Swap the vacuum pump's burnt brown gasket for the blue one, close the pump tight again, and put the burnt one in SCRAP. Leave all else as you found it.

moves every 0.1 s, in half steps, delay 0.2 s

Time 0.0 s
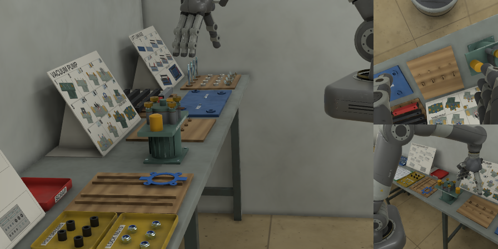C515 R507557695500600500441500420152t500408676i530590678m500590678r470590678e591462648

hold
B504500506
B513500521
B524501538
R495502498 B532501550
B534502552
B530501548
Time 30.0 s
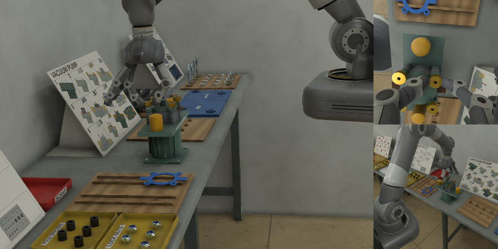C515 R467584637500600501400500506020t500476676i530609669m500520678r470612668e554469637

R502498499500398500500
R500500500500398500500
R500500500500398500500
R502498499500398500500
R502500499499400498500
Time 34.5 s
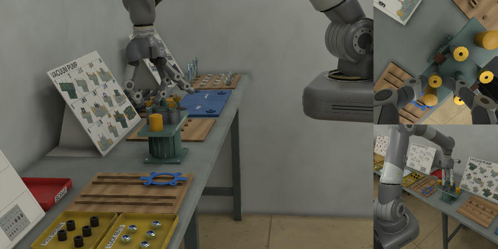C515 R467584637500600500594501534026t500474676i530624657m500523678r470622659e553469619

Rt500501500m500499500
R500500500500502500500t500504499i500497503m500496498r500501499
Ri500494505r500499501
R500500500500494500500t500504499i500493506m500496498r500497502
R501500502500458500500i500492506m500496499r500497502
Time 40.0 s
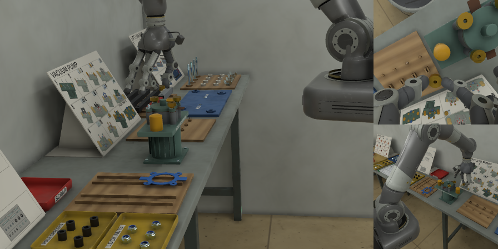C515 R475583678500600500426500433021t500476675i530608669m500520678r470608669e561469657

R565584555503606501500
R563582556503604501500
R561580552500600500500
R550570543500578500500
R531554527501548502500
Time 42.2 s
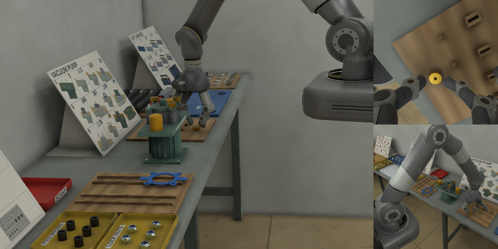C515 R500617700500600500430500572030t500471676i530608669m500524678r470608669e555475662

R494436438499594498500r500509493
R494438443499592498500i500506495r500506495
R493440441499590498500
R493442441499588498500i500503498r500501499
R492442444500586500500r500501499
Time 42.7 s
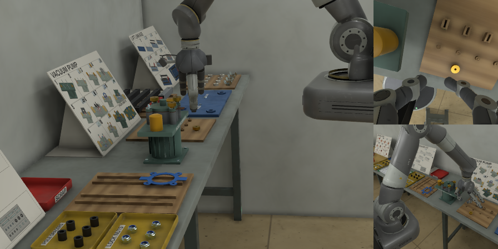C515 R499599684500600500508500600031t500471676i530622659m500526678r470623658e561465643

R493444445500586500500
R493448445499584498500
R489454445499582498500
R482462444499582498500
R472476442500582500500
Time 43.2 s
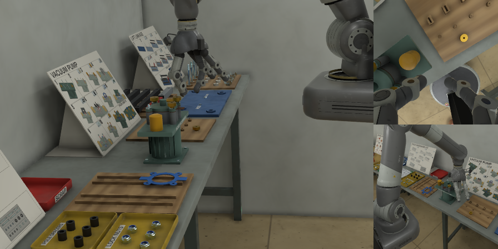C515 R497583668499600500580500560031t500471676i530625657m500526678r470625657e570459630

R462490441500582500500
R466506448499570498500
R473520462500552500500
R486530480500530500500e478510491
R495534494
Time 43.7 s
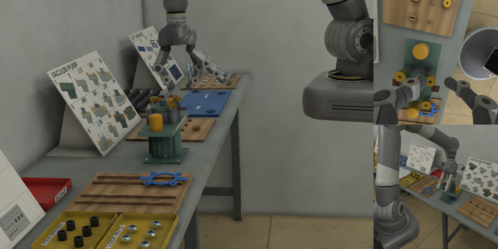C515 R489578653500600500599500487031t500471676i530625657m500526678r470625657e569460622

R500526500
R500510500
hold
hold
hold
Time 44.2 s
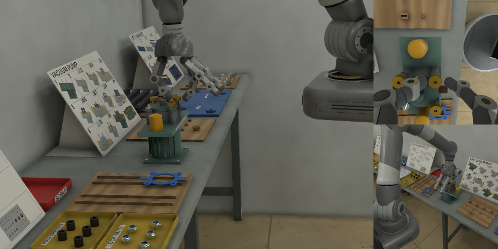C515 R487585650500600500597500474031t500471676i530625657m500526678r470625657e565462620

R500502500
Rt500503500m500496500
Rt500504500m500495500
Rt500504500
Rt500504500m500495500
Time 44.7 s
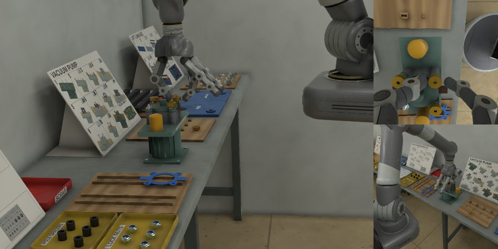C515 R487585650500600500597500474029t500473676i530625657m500525678r470625657e565462620

Rt500499500m500495500
Rt500501500m500499500
Rt500503499i500498502m500495498r500496503
Ri500495504m500496498r500493506
R500500500500494500500t500505499i500493506m500495498r500493506
R501500502500458500500t500504499i500494505r500492506
R501500502500416500500i500493505r500493505
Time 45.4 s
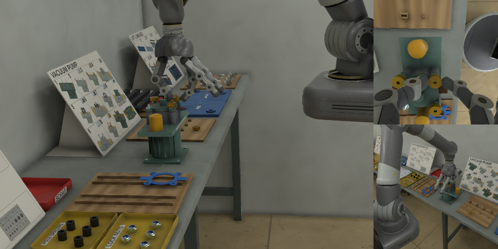C515 R487585650500600500597500474022t500475676i530623659m500521678r470621660e565462620

R500500500500400500500r500494504
R500500500498398501500i500496503r500494504
R500500500498398501500i500495503
R501498502500398500500
R500498500500398500500
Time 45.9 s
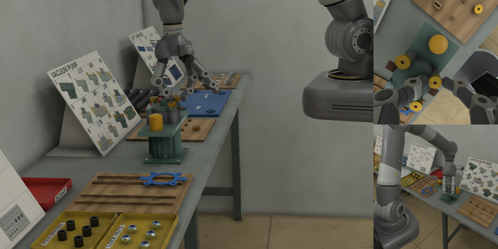C515 R487585650500600500589500546022t500475676i530613666m500520678r470611667e566461625

R498500501500398500500i500498501
R498498501500398500500
R500498500500398500500
R500500500500400500500
R500500500500398500500
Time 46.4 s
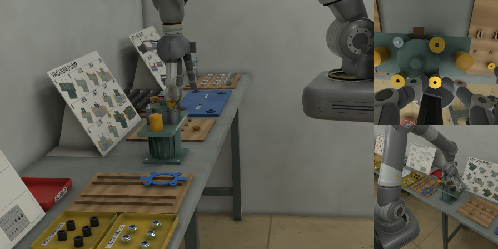C515 R487585650500600500510500599021t500476676i530608669m500520678r470609669e567461630

R500498500500398500500
R500498500499398498500
R500500500499398498500
R500500500500400500500
R500500500500400500500
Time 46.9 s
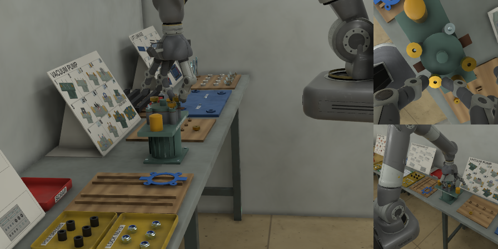C515 R487585650500600500422500563021t500476676i530608669m500520678r470609669e567461635

R500500500500398500500
R500500500500398500500
R502498499500398500500
R502500499500398500500
R500500500500398500500
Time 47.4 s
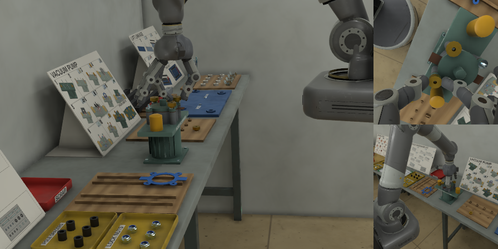C515 R487585650500600500405500469021t500476676i530608669m500520678r470609669e568461639

R500500500499398498500
R502500499499400498500
R503500501500400500500
R503500501500398500500
R500500500500398500500m500496499
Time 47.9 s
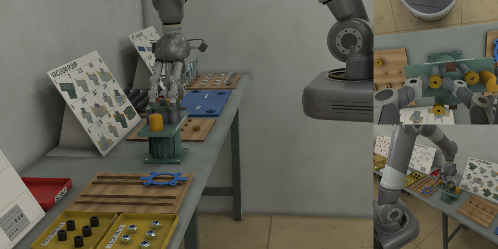C515 R487585650500600500474500403021t500476676i530608669m500520678r470609669e569461644

R500500500500398500500t500501500m500498500
R503498501500398500500t500499500m500501500
R501500502500426500500t500498500
R500500500500470500500t500499500m500501500
hold
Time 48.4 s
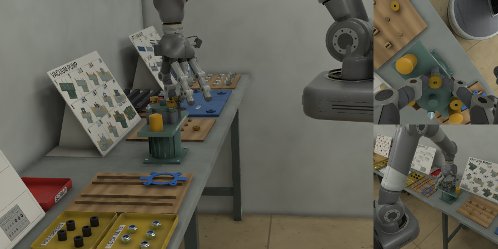C515 R487585650500600500567500426022t500475676i530608669m500521678r470609669e570462649

hold
R500500500500508500500
R500498500500544500500
R500498500500584500500
R499498498500600500500i500503498m500501500r500503498
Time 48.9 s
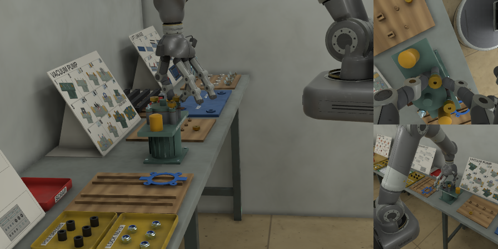C515 R487585650500600500575500434024t500474676i530608669m500522678r470609669e570462650

R497498499500602500500i500510494r500509494
R498498501500602500500r500509493
R500498500500602500500
R500498500500602500500i500503497r500505496
R500498500500600500500i500504496m500501500r500506496
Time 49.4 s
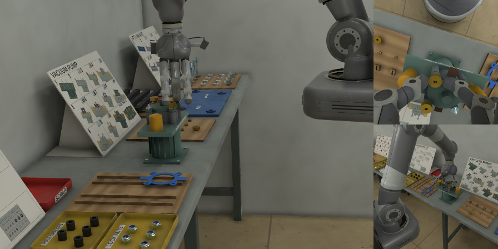C515 R487584650500600500493500400025t500474676i530617664m500523678r470615665e569461645

R500498500500600500500i500505496
R501498502500602500500r500502498
R499498503500602500500i500506494r500501499
R498500501500600500500i500505496r500502498
R500500500500602500500i500505496
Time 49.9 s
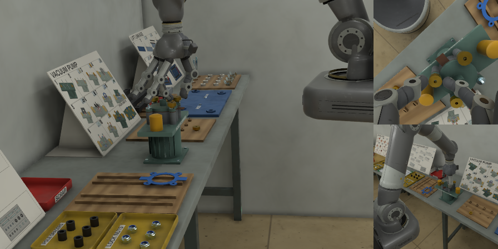C515 R487584650500600500413500451026t500474676i530619662m500523678r470623659e569461640

R501500502500602500500i500503497r500505496
R501500502500600500500i500503497
R500500500500600500500
R502500499500602500500r500501499
R502500499500602500500
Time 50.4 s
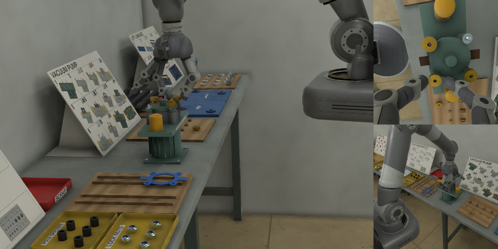C515 R487584651500600500411500547026t500474676i530623658m500523678r470624658e568461636

R500500500500602500500
R501502502500600500500
R502502499500600500500
R502502499502602499500
R500502500500602500500
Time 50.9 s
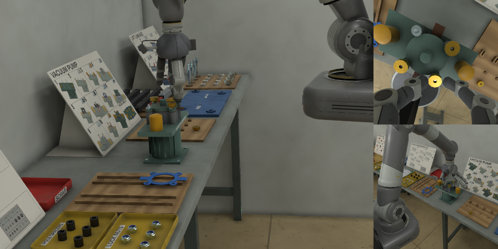C515 R487584650500600500491500600026t500474676i530624657m500523678r470625657e567461632

R500502500500602500500
R503502501500600500500
R502502499500600500500
R499502498500602500500m500498500
R500502500502602499500m500495500
